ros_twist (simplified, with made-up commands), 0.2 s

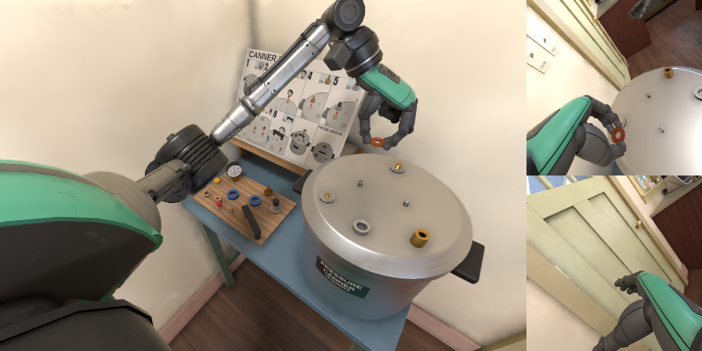R 365 -452 282, 96 22 -17, 23 -97 6, 96, tips 15 -12 123, 21 106 124, 4 106 125, -13 107 122, -28 104 102. L 544 120 331, -1 0 -100, -22 97 0, 20, tips 16 -27 125, 24 -63 125, 6 -62 126, -10 -42 56, -22 -42 51. Base. Head 38 38. Camera 120 53 606, 55 48 -68, 61 -79 -7

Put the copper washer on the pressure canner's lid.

right_twist: {linear: {x: 0.000, y: 0.000, z: 0.000}, angular: {x: 0.00, y: 0.00, z: 0.00}}
right_gripper: {position: 0.096}
right_thumb: {thumb_x: 0.000, thumb_y: 0.000, thumb_z: 0.000}
right_index: {index_x: 0.000, index_y: 0.000, index_z: 0.000}
right_middle: {middle_x: 0.000, middle_y: 0.000, middle_z: 0.000}
right_ring: {ring_x: 0.000, ring_y: 0.000, ring_z: 0.000}
right_little: {little_x: 0.000, little_y: 0.000, little_z: 0.000}
left_twist: {linear: {x: 0.058, y: -0.141, z: -0.048}, angular: {x: -0.01, y: 0.01, z: -0.26}}
left_gripper: {position: 0.006}
left_thumb: {thumb_x: 0.000, thumb_y: 0.000, thumb_z: 0.000}
left_index: {index_x: 0.000, index_y: 0.000, index_z: 0.000}
left_middle: {middle_x: 0.000, middle_y: 0.000, middle_z: 0.000}
left_ring: {ring_x: 0.000, ring_y: 0.000, ring_z: 0.000}
left_little: {little_x: 0.000, little_y: 0.000, little_z: 0.000}
cmd_vel: {linear: {x: 0.000, y: 0.000}, angular: {z: 0.00}}
head: {pan: 0.00, tilt: 0.00}
